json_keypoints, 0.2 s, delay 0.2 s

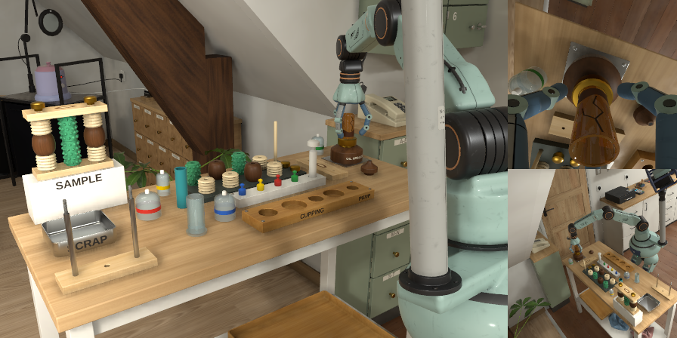R 565 -280 95, -1 0 -100, -98 22 1, 68, tips 0 -42 146, 36 21 146, -36 21 147. Base. Camera -491 788 482, 78 -53 -33, -56 -83 -1
{"arm": {"points": [566.6, -280.2, 215.2, 608.2, -289.9, 94.7, 522.5, -270.7, 95.6], "thumb": [0.0, -41.6, 146.4], "index": [36.4, 20.9, 146.1], "middle": [-36.3, 21.4, 147.0]}, "base": [0.0, 0.0, 0.000]}

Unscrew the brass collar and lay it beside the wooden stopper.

{"arm": {"points": [566.3, -280.2, 190.6, 608.5, -290.1, 70.4, 522.6, -270.9, 70.9], "index": [36.8, 21.6, 146.0], "middle": [-36.2, 21.4, 147.0]}}
